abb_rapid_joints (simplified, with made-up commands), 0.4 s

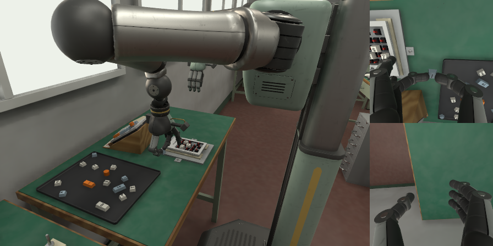R joints 125 64 -124 126 -80 10 58, 415 -333 172, -1 0 -100, 1 100 0, 72, tips 0 -45 145, 23 44 147, 0 44 147, -23 44 147. L joints 96 46 -112 135 -70 -8 81, 359 175 71, 0 -7 -100, 9 99 -7, 9, tips 0 15 129, 23 -77 145, 0 -11 130, -23 -81 144. Torso joints 708. Base. Camera 51 759 479, 33 -85 -41, -93 -38 3
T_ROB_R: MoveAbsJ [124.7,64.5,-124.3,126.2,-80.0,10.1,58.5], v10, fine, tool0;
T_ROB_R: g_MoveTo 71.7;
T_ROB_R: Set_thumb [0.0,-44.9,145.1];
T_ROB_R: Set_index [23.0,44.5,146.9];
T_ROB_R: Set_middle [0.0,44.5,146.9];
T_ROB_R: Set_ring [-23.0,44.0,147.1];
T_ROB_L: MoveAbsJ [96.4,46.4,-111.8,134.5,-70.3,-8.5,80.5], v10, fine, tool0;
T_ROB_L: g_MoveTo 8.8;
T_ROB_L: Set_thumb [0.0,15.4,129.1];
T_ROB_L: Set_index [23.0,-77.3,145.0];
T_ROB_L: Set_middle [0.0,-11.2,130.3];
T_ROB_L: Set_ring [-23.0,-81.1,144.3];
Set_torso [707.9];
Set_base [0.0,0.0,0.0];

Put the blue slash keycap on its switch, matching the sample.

T_ROB_R: MoveAbsJ [125.2,64.6,-124.1,126.3,-80.4,10.5,58.5], v10, fine, tool0;
T_ROB_R: Set_thumb [0.0,-45.3,145.1];
T_ROB_R: Set_index [23.0,44.4,146.8];
T_ROB_R: Set_middle [0.0,44.5,146.4];
T_ROB_R: Set_ring [-23.0,44.6,147.8];
T_ROB_L: MoveAbsJ [93.5,25.1,-108.3,129.5,-70.8,-9.3,100.5], v300, fine, tool0;
T_ROB_L: g_MoveTo 0.0;
T_ROB_L: Set_thumb [0.0,11.3,127.4];
T_ROB_L: Set_index [23.0,-77.4,144.9];
T_ROB_L: Set_middle [0.0,-5.8,127.6];
T_ROB_L: Set_ring [-23.0,-78.0,144.8];
Set_torso [704.9];
Set_base [-0.1,0.1,0.0];
